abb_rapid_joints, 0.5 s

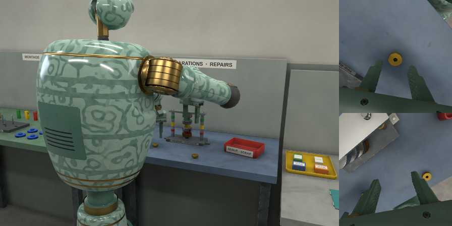R joints 74 26 -69 90 116 -126 -63, 498 -124 996, -1 0 -100, -23 -97 1, 56. L joints 71 18 -85 96 101 -108 149, 427 34 908, 1 -1 -100, -61 79 -1, 46. Torso joints 376. Base. Camera -737 -712 1372, 84 48 -25, 50 -87 1
T_ROB_R: MoveAbsJ [74.2,25.9,-69.2,90.4,116.0,-126.5,-62.6], vmax, fine, tool0;
T_ROB_R: g_MoveTo 55.8;
T_ROB_L: MoveAbsJ [70.5,17.9,-84.7,95.6,100.7,-108.2,148.7], vmax, fine, tool0;
T_ROB_L: g_MoveTo 45.8;
Set_torso [375.6];
Set_base [0.0,0.0,0.0];

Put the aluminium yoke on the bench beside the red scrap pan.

T_ROB_R: MoveAbsJ [90.9,11.1,-77.3,62.5,122.8,-122.1,-18.0], vmax, fine, tool0;
T_ROB_L: MoveAbsJ [70.5,17.9,-84.7,95.5,100.6,-108.2,148.6], vmax, fine, tool0;
Set_base [0.0,0.1,0.0];
